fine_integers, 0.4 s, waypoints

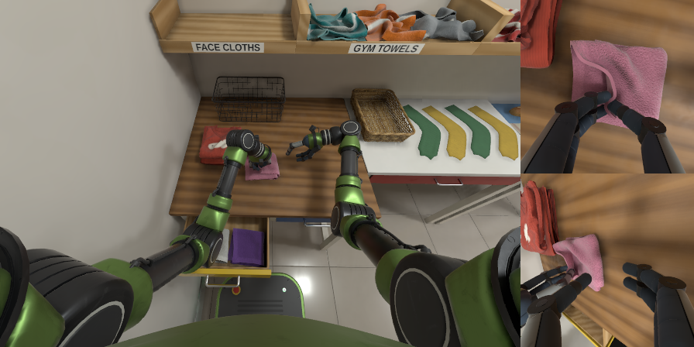R 641 -150 851, 5 58 -81, 6 -82 -58, 44, tips 0 -31 146, 12 30 146, -12 30 147. L 603 5 821, 20 5 -98, 10 -99 -3, 0, tips 0 8 145, 12 -3 146, -12 -4 148. Base. Head 0 57. Camera 104 -1 1540, 54 0 -84, 0 -100 0
64131,-15016,85080,-25241,-556,-931,4355,0,-3085,14558,1151,2963,14648,-1152,2998,14688,60328,521,82136,-30840,-1438,-3082,0,0,811,14507,1152,-342,14573,-1151,-422,14759,0,0,0,-3,9989

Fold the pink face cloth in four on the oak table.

64133,-15022,85079,-25242,-556,-932,4336,0,-3066,14556,1151,2951,14641,-1151,3008,14682,60228,775,82265,-31184,-1373,-3214,0,0,-2187,12608,1152,1839,13264,-1151,2267,13166,14,1,1,-3,9979
